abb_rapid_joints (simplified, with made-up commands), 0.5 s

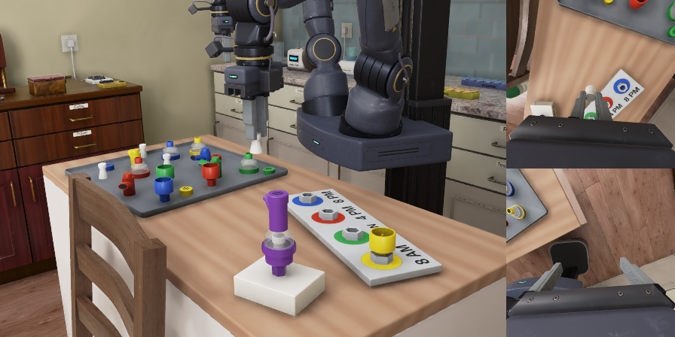R joints 11 -1 9 109 -21 73 4, 351 -294 236, 0 0 -100, 0 -100 0, 110. L joints 29 24 2 75 -19 72 -77, 458 485 182, 0 0 -100, -81 -59 0, 18. Torso joints 534. Base. Camera 707 1430 421, -24 -92 -30, -97 26 -3
T_ROB_R: MoveAbsJ [11.3,-1.3,9.1,109.0,-20.8,72.5,4.2], v10, fine, tool0;
T_ROB_R: g_MoveTo 110.0;
T_ROB_L: MoveAbsJ [29.0,24.4,1.9,75.0,-19.2,72.1,-76.7], v10, fine, tool0;
T_ROB_L: g_MoveTo 17.7;
Set_torso [534.5];
Set_base [0.0,0.0,0.0];

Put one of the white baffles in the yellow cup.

T_ROB_L: MoveAbsJ [42.8,25.8,-0.2,68.5,-15.0,72.4,-94.0], v300, fine, tool0;
T_ROB_L: g_MoveTo 14.9;
Set_base [-0.2,0.1,0.0];
